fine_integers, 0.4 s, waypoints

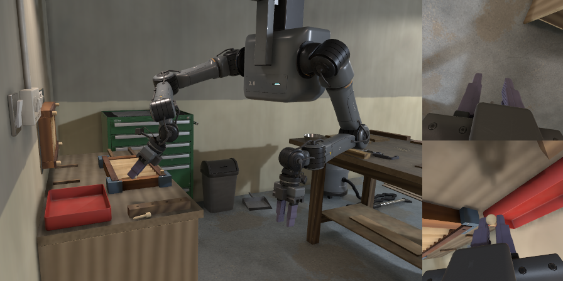R 579 -163 103, 51 -36 -78, 70 70 13, 14. L 228 260 -7, 11 3 -99, -4 -100 -4, 35. Base. Camera 1013 906 458, -58 -79 -20, -81 59 2
57911,-16319,10308,10008,22616,-1725,1432,22752,25976,-749,-31024,593,-1651,3454,0,0,0

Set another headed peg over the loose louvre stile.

56375,-26651,10369,15059,21201,683,0,22702,26042,-767,-31014,592,-1642,3454,0,-9,-1
